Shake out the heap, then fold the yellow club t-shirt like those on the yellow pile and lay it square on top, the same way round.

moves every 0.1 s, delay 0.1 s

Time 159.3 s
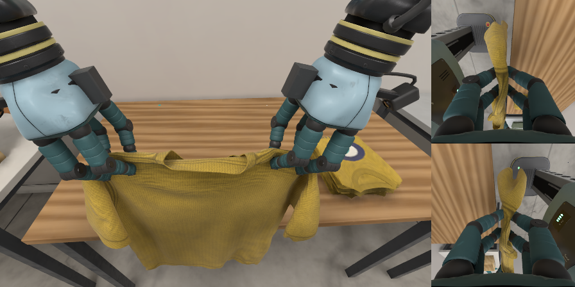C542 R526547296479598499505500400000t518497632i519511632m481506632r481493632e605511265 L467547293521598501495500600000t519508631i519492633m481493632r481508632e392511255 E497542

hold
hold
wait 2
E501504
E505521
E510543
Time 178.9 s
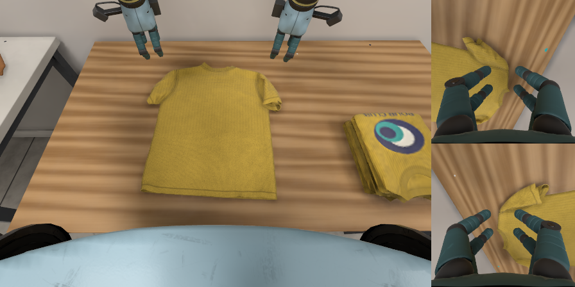C562 R548584369504597522464522409037t518473632i519526631m481527631r481473631e588518293 L456584373497598522472478593037t519527631i519473631m481474631r481527631e416519297 E500562

R505509490495521503500 L496509495495484498500m500499500
R504511490495521503500m500499500r500501500 L495511495494484498500m500500501e504511507
R504512491495521503500 L496512496494484498500e503513506
R503513492495520503500t500501499i500499500 L496513496495483497500t500499500i500501500m500501500r500499500
R503514493495520503500 L497514496495483497500
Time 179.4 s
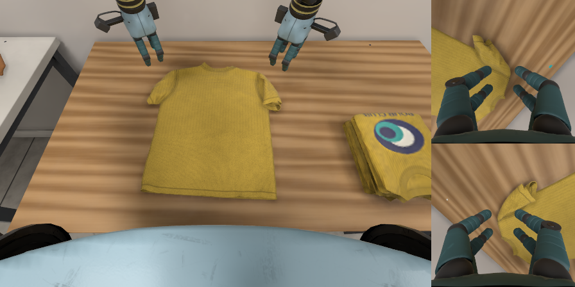C562 R549589365505599514438514422036t518474631i519526631m481526631r481474631e588520294 L454589371497599513450487586036t519526631i519474631m481474631r481526631e417522299 E500562

R503515493495520503500t500502500m500499500r500501500 L497515496495483497500m500502500
R503516494495520503500t500500501e499513506 L497517497495483498500m500501500
R502517495495520503500t500500501i500499500m500499500r500501500 L498518497495484498500t500499500i500501500m500502500r500499500
R502518496495521503500 L498518498495484498500m500499500
R502520497495521503500 L499519498495484497500m500499500
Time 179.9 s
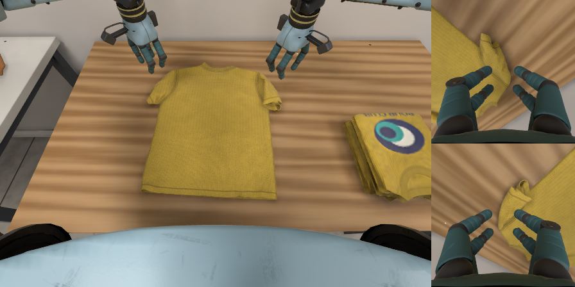C562 R550596363503600505419506442034t518475632i519525631m481525631r481475631e588523296 L453596370498600505431494573034t519525631i519475631m481475631r481525631e418526301 E500562

R501521497495521503500 L498520498495483497500m500499500
R501523498496520503500 L499523498496483498500
R500528498497519502500e499521507 L500528499497483499500t500501500
R500532499499518501500 L500533499499483499500e503522507
R500532499500515501500 L500532498500485500500e501521505
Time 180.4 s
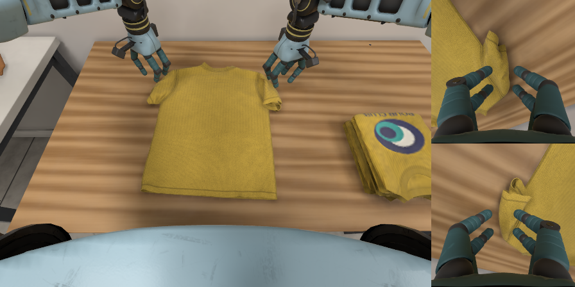C562 R551606363500600499406500467034t518475632i519525631m481525631r481475631e587530298 L453606370500600500416500555034t519525631i519475631m481475631r481525631e420532303 E500562

R500526499500512500500 L499526498500488500500
R500517498 L500516498
L500508498
hold
hold
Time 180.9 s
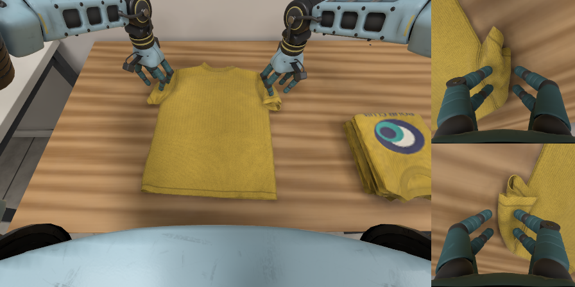C562 R551613363500600499403500477034t518475632i519525631m481525631r481475631e586533299 L453613370500600499411500545034t519526631i519475631m481475631r481525631e420536304 E500562

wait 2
R500501499 L500501499
R500502499 L500503499
R500504499 L500504499
R500504499 L500505499
R500505499 L500504499
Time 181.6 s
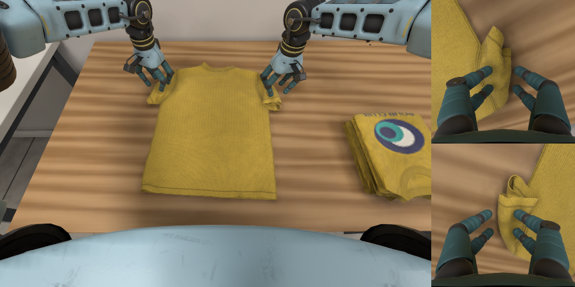C562 R551614363500600499403500477034t518475632i519525631m481525631r481475631e586534300 L453614370500600499411500545034t519526631i519475631m481475631r481525631e421537304 E500562

R500504499501500501500 L500504499501499500500
R500504499 L500504499
R500504499 L499505499
R500505499 L499505499
R500505499 L500505499
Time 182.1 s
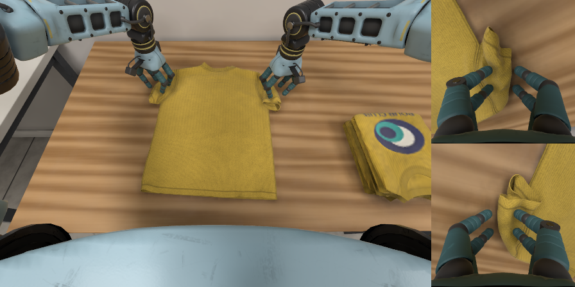C562 R551616363499600500403499477034t518475632i519525631m481525631r481475631e587535300 L453616370500600500411500545034t519526631i519475631m481475631r481525631e421538304 E500562

R500505499 L500505499
R500505499 L500505499
R500505499 L500505499
R500505499 L500505499i500499500
R500499499i500501500 L500499499
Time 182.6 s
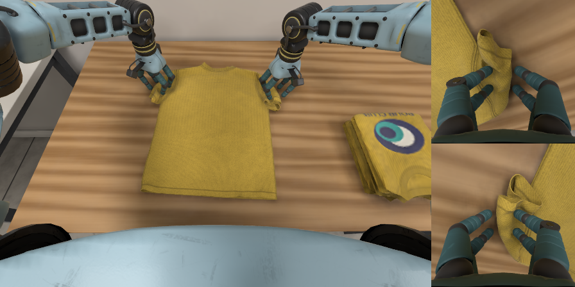C562 R551618363499600500403499477034t518475632i519525631m481525631r481475631e586536300 L453618370500600500411500545034t519526631i519476631m481475631r481525631e421539305 E500562

Ri500501501
Rm500501501
Li500498501
Ri500501501
R500500499
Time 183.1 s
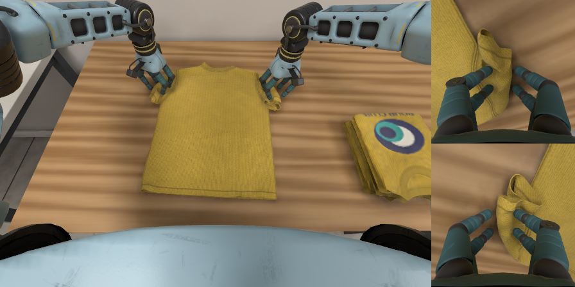C562 R551618363499600500403499477033t518475631i519525631m481525631r481475631e586536300 L453618370500600500411500545034t519526631i519475631m481475631r481525631e421539305 E500562

Rt500502499i500499500m500499500 Lt500499500i500500501m500501500r500499500
Rt500506499i500494500m500495500r500504500 Lt500495500i500505500m500505500r500495500
hold
Rt500505500i500494500m500495500r500504500 Lt500495500i500506500m500505500r500495500
Rt500504501i500494500m500495500r500504501 Lt500495500i500505500m500505500r500495500
Rt500504501i500494500m500495500r500504501 Lt500495500i500505500m500505500r500495500
Rt500505500i500494500m500495500r500505500 Lt500495500i500505500m500505500
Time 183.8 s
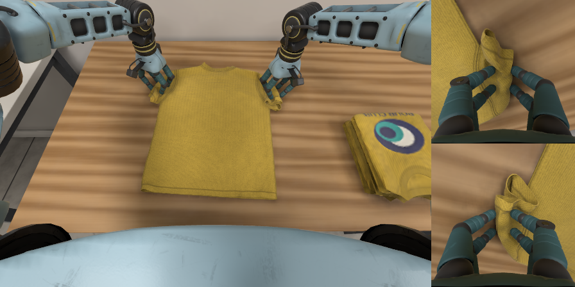C562 R550618363499600500403499477019t518482632i519518632m481519631r481480631e586536300 L453618370500600500411500545021t519518631i519481631m481481631r481518631e421538305 E500562

Rt500506500i500494500m500495500r500506500 Lt500495500i500505500m500505500r500495500
Rt500506500i500494500m500495500r500506500 Lt500495500i500505500m500505500r500496500
Rt500506500i500493500m500495500r500506500 Lt500495500i500505500m500505500r500495500
Rt500506500i500493500m500494500r500506500 Lt500495500i500506500m500506500r500495500
Rt500506500i500493499m500494500r500506500 Lt500495500i500506500m500506500r500495500
